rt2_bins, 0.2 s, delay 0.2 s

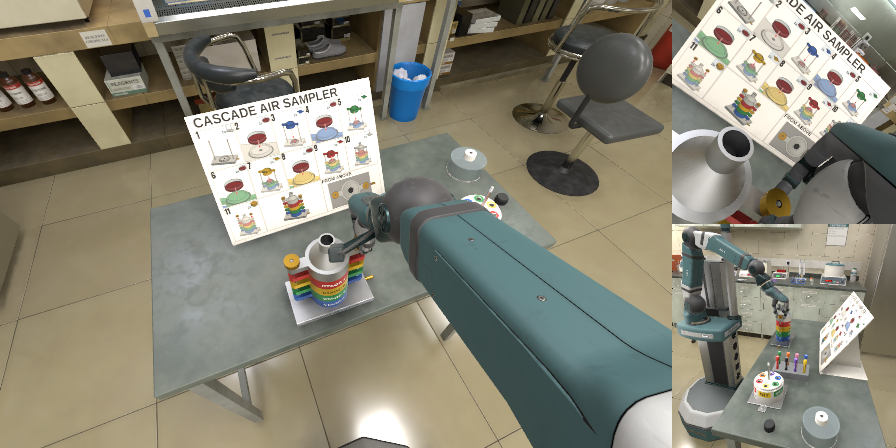R 116 523 971, 0 0 -100, 14 99 0, 9, tips 15 31 124, 15 66 125, 6 44 64. Base. Head 70 52. Camera -34 244 1422, 21 58 -79, 94 -34 0

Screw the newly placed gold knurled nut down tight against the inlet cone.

0 128 128 128 128 128 128 213 123 127 128 132 130 128 128 128 129 128 128 128 128 128
